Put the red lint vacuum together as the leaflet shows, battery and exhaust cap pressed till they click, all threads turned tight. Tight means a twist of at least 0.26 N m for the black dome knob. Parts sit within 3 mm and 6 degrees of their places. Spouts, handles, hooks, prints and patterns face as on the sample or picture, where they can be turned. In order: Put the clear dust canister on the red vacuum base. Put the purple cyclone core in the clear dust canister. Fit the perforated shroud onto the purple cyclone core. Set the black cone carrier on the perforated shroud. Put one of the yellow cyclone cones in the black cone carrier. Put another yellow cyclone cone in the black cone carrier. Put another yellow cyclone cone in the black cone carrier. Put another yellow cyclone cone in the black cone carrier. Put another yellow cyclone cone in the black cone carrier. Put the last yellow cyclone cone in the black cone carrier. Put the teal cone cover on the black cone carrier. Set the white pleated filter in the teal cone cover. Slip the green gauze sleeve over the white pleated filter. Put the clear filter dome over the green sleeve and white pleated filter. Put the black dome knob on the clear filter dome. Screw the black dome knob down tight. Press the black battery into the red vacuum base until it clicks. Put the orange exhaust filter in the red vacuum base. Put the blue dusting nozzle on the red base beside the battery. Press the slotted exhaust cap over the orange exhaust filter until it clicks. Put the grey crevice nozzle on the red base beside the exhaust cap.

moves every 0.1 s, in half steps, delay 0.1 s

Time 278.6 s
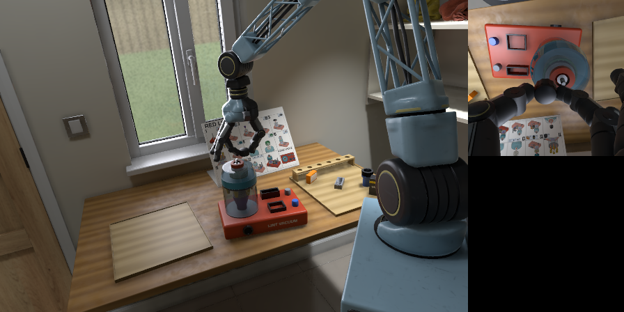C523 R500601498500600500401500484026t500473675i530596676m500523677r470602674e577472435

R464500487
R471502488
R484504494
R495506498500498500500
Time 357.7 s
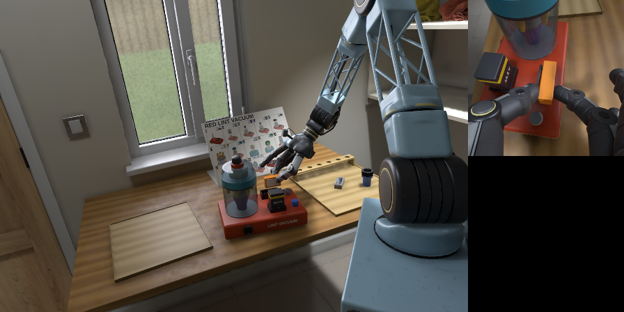C523 R528639515432569475473508596015t500480675i530594676m500518678r470606672e595494472

R495508493500502500500
R500508500
R500510500
R500512500
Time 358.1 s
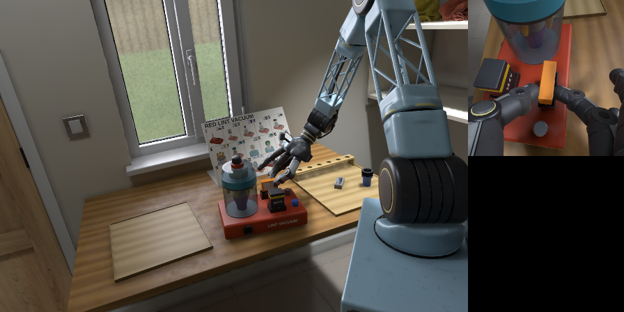C523 R526641513432569476474508596015t500480675i530594676m500518678r470606672e595495472

R500512500
hold
hold
hold
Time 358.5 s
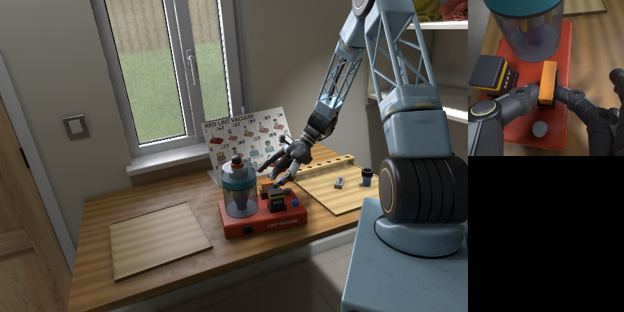C523 R526643513432569476474507596015t500480675i530594676m500518678r470606672e595496474

R500508500
R500516500t500507498m500486495r500502499
R500516500t500502499m500495498r500501500
R499510498t500499500m500501500
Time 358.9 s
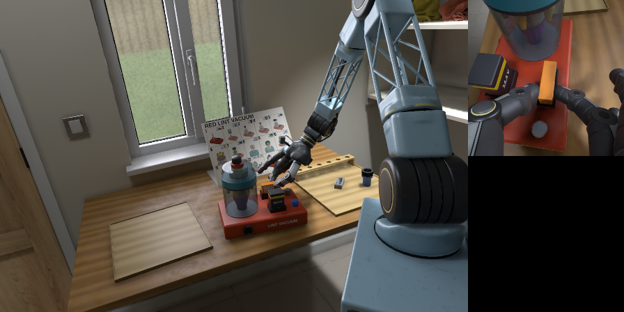C523 R526645513432569476474508596015t500480676i530594676m500519678r470606672e596498475

hold
Rt500499500
Rt500499500m500500499
Rt500497500m500502500
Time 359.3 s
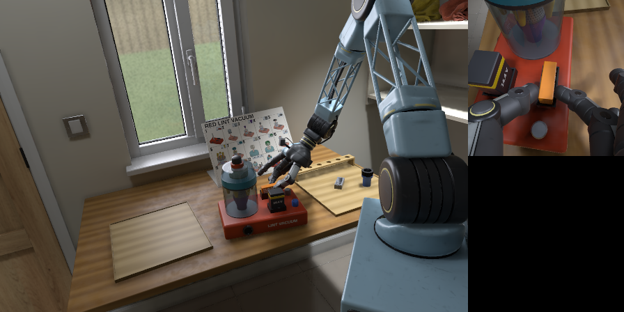C523 R526646513432569476474508596018t500478676i530594676m500521678r470605672e596498476

Rt500494500i500510495m500506500r500507496
Ri500519489r500507495
Ri500520489m500503500r500513490
R501496502i500519487r500511492
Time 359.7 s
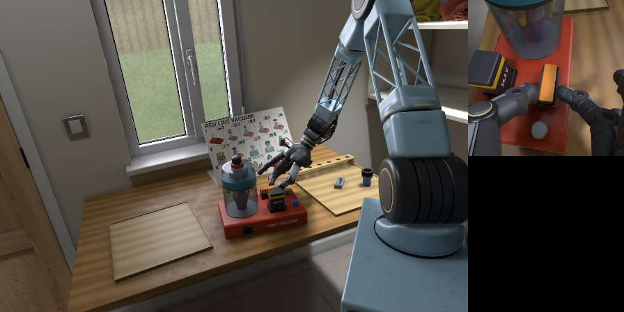C523 R526646513432569476474508596027t500474676i530602672m500525678r470609670e596498476

R505482502501500497500t500496500i500513490m500503500r500511491
R519472505502500495500t500493500i500509493m500507500r500508493
R548474512504502490500t500490500m500510500
R580488521506504482500t500488500i500503498m500512500
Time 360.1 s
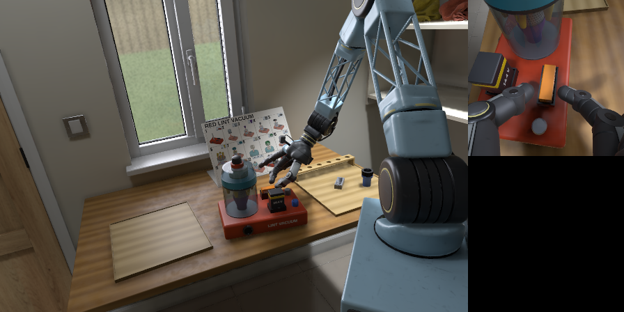C523 R529642514434571477474507596037t500469676i530623658m500530678r470622659e595494471

R602498527508506477500t500490500m500509500
R609502528509506475500
R612502529508506473500
R613502531507504471500
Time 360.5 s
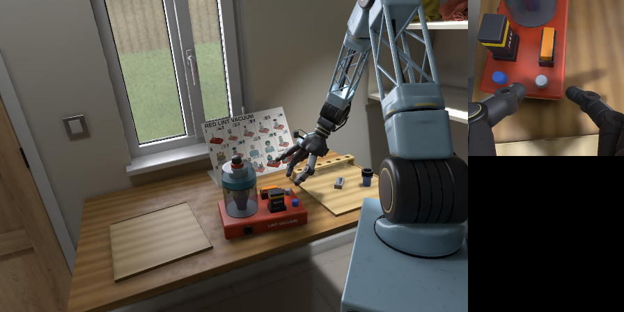C523 R547642519443580483479506598057t500459676i530624658m500539678r470624657e596490467

R611504532507504471500
R611504532507506471500
R613504531507506471500
R612504529507506471500
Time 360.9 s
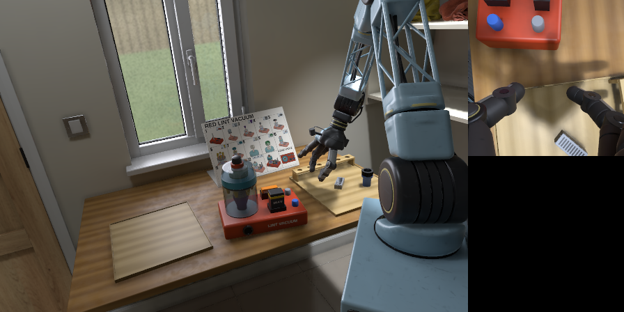C523 R571643525459590489484504599059t500458676i530624658m500540678r470624657e595487463

R612506529507506471500
R612506529507506471500
R613504531506506472500
R610504530505504470500
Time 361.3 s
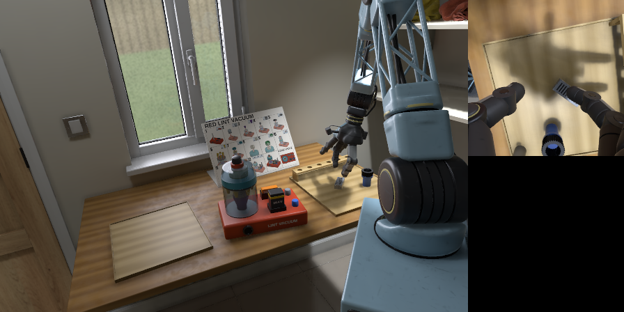C523 R595644531477597495489502599059t500458676i530624658m500540678r470624657e594487463

R603506529506504472500
R591506527504504474500
R566510518503504481500
R540512512504502488500
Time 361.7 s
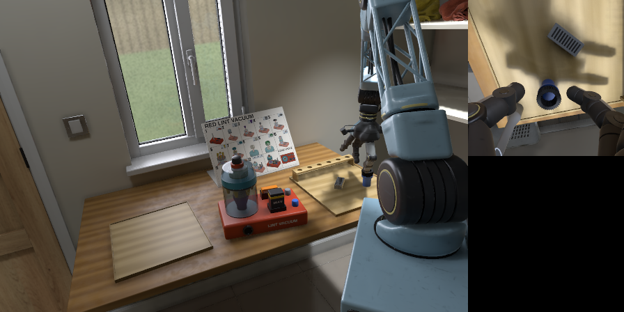C523 R617644537494600499493501600059t500458676i530624658m500540678r470624657e592489466

R518508506
R507502501500500496500
hold
hold
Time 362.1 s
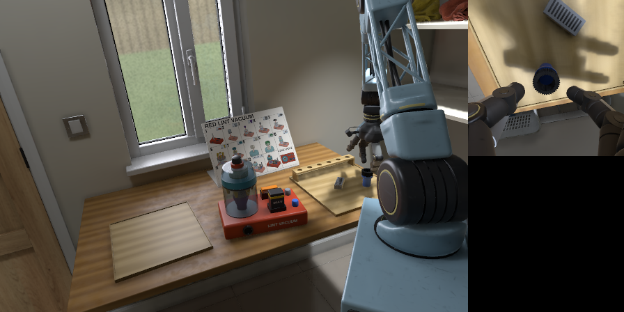C523 R622646539500600500494500600059t500458676i530624658m500540678r470624657e591491468

R495522498
R493544499
R496562500
R500564500t500502500m500499500
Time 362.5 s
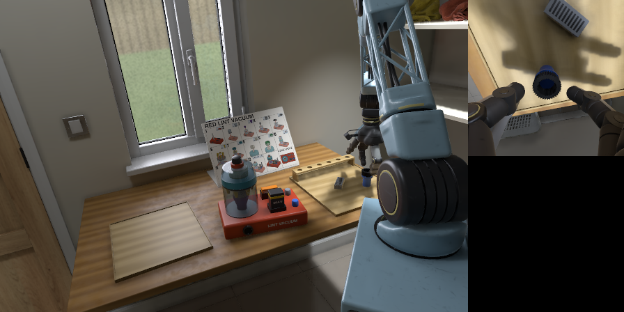C523 R621650539500600500494500600059t500458676i530624658m500540678r470624657e591493470

R501558497t500505500m500495500
R500546500t500509500m500492500
R500526500t500511500m500489500
Rt500512500m500488500
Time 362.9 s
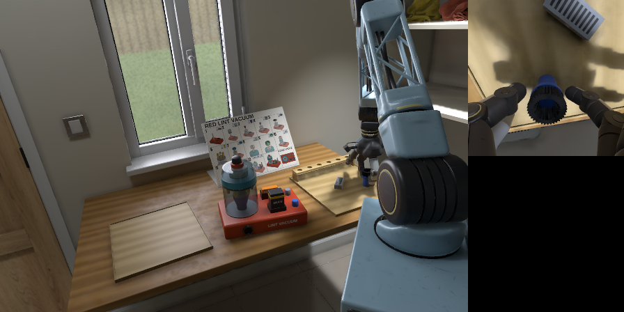C523 R621663539501600499494501600048t500463676i530624658m500535678r470624657e593500478

Rt500512500m500488500
Rt500502499m500498499
Rt500506499i500499501m500493498r500497503
Rt500508497i500495504m500488496r500493506
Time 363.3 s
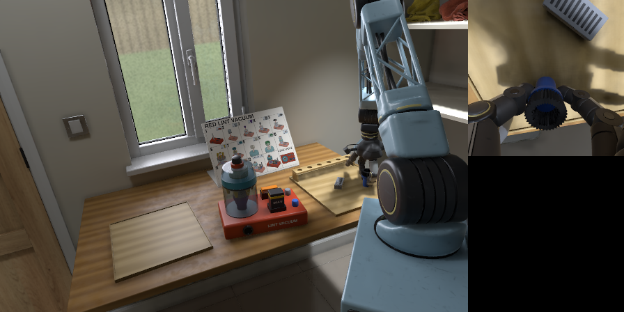C523 R621664539501600500494500600030t500472676i530624658m500526678r470624657e593500478

Rt500510497i500491508m500485496r500493506
Ri500491507r500492506
Ri500492506r500492506
Ri500492506r500492506
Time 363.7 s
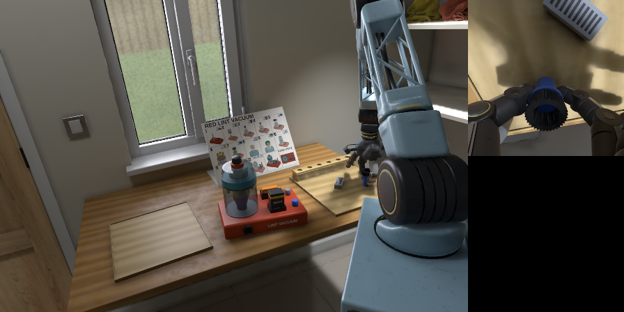C523 R621664539501600500494500600027t500474675i530616664m500524677r470617663e593500478

R498498501i500492505r500492505
R495482498i500492505r500492505
R485468491500502500500i500496502r500492505
R460462476500508500500i500495503r500492505
